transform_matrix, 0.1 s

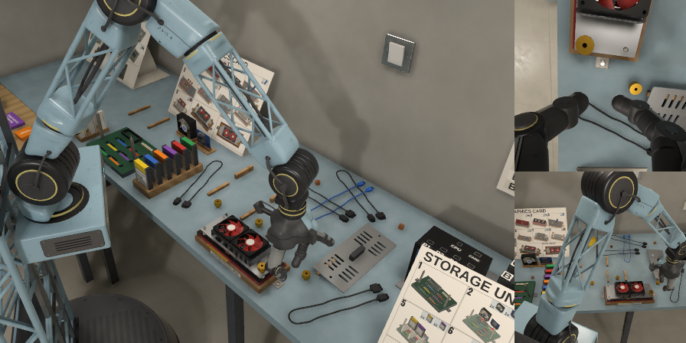R 575 -303 95, 1 0 -100, 85 53 1, 28, tips 0 -27 176, 30 122 159, 0 25 178, -30 122 160. Base. Camera 275 -1038 983, 23 76 -61, 96 -28 0
matrix: -0.525 0.851 0.009 0.575 0.851 0.525 -0.003 -0.303 -0.008 0.006 -1.000 0.095; gripper: 0.028; thumb: 0.000 -0.027 0.176; index: 0.030 0.122 0.159; middle: 0.000 0.025 0.178; ring: -0.030 0.122 0.160
base: 0.000 0.000 0.000

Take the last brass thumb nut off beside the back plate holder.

matrix: -0.162 0.987 0.004 0.551 0.987 0.162 -0.005 -0.285 -0.005 0.003 -1.000 0.099; gripper: 0.029; thumb: 0.000 -0.026 0.176; index: 0.030 0.124 0.158; ring: -0.030 0.124 0.158
